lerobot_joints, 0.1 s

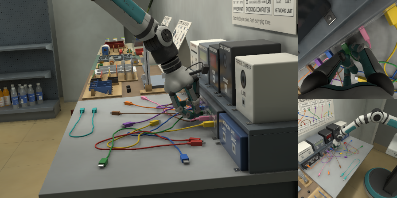R joints -27 65 66 -22 29 -136, 756 308 42, 40 0 -91, -91 -1 -40, 30, tips 0 28 100, 14 0 147, 12 17 147, -12 16 147, -14 -2 147. Torso joints 710. Base. Camera 565 -905 379, 4 97 -23, 100 -6 -7
{"j1.pos": -27.2, "j2.pos": 65.1, "j3.pos": 66.0, "j4.pos": -21.9, "j5.pos": 29.0, "j6.pos": -136.0, "grip.pos": 19, "thumb_x.pos": 0.0, "thumb_y.pos": 28.4, "thumb_z.pos": 99.6, "index_x.pos": 14.1, "index_y.pos": -0.4, "index_z.pos": 147.2, "middle_x.pos": 12.2, "middle_y.pos": 16.8, "middle_z.pos": 147.0, "ring_x.pos": -12.3, "ring_y.pos": 16.4, "ring_z.pos": 147.0, "little_x.pos": -13.9, "little_y.pos": -1.8, "little_z.pos": 147.0, "t1.pos": 710.2, "forward.pos": 0.0, "left.pos": 0.0, "turn_left.pos": 0.0}

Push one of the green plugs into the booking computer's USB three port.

{"j1.pos": -27.2, "j2.pos": 65.2, "j3.pos": 65.8, "j4.pos": -22.0, "j5.pos": 28.9, "j6.pos": -135.9, "grip.pos": 9, "thumb_x.pos": 0.0, "thumb_y.pos": 28.3, "thumb_z.pos": 99.6, "index_x.pos": 7.1, "index_y.pos": -8.4, "index_z.pos": 145.2, "middle_x.pos": 9.2, "middle_y.pos": 12.8, "middle_z.pos": 147.0, "ring_x.pos": -9.3, "ring_y.pos": 13.4, "ring_z.pos": 147.0, "little_x.pos": -6.9, "little_y.pos": -6.8, "little_z.pos": 146.0, "t1.pos": 710.2, "forward.pos": 0.0, "left.pos": 0.0, "turn_left.pos": 0.0}
